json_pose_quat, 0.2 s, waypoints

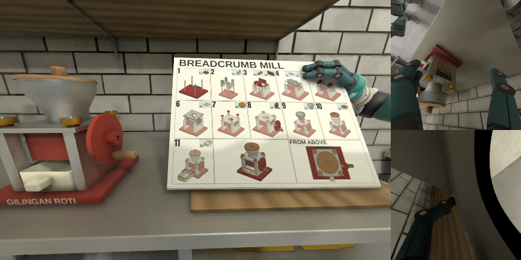R 431 -414 240, 23 92 32, -83 2 56, 0, tips 0 -7 144, 12 5 146, -12 8 147. L 551 336 194, 16 -40 -90, 93 38 -1, 126, tips 0 75 146, 12 -74 146, -12 -74 147. Base. Head -20 14. Camera 195 -32 186, 91 -33 -24, -34 -94 0
{"right": {"position": [0.431, -0.414, 0.240], "rotation": [0.455, -0.197, 0.549, 0.673], "gripper": 0.000, "thumb": [0.000, -0.007, 0.144], "index": [0.012, 0.005, 0.146], "middle": [-0.012, 0.008, 0.147]}, "left": {"position": [0.551, 0.336, 0.194], "rotation": [0.179, 0.543, 0.811, -0.124], "gripper": 0.126, "thumb": [0.000, 0.075, 0.146], "index": [0.012, -0.074, 0.146], "middle": [-0.012, -0.074, 0.147]}, "base": [0.000, 0.000, 0.000], "head": [-0.349, 0.245]}

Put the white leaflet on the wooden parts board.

{"right": {"position": [0.457, -0.385, 0.239], "rotation": [0.443, -0.203, 0.543, 0.684], "thumb": [0.000, 0.020, 0.128], "index": [0.012, -0.013, 0.137], "middle": [-0.012, -0.024, 0.124]}, "left": {"position": [0.549, 0.367, 0.194], "rotation": [0.181, 0.529, 0.820, -0.121], "middle": [-0.012, -0.074, 0.146]}, "base": [-0.009, -0.010, -0.031]}
